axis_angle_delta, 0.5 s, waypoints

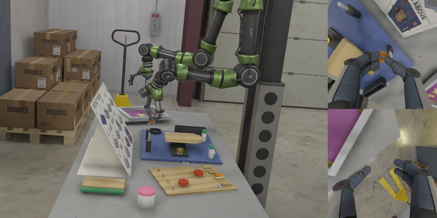R 522 -414 140, 46 -21 -86, 79 -35 51, 52, tips 0 -35 145, 12 34 146, -12 34 147. L 429 192 126, 0 1 -100, 65 -76 -1, 9, tips 0 13 145, 12 -14 147, -12 -13 146. Base. Camera 492 1853 587, -6 -97 -24, -100 4 8

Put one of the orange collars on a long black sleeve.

right position: 0.0 0.0 0.0; gripper: 5.2; thumb: 0.0 -0.1 0.0; index: 0.0 0.0 0.0; middle: 0.0 0.1 0.0
left position: 0.7 -2.7 0.6; rotation: -0.83 -0.33 -0.46 0.5; gripper: 0.0; thumb: 0.0 -0.4 -0.2; index: 0.0 0.4 -0.2; middle: 0.0 0.3 -0.1
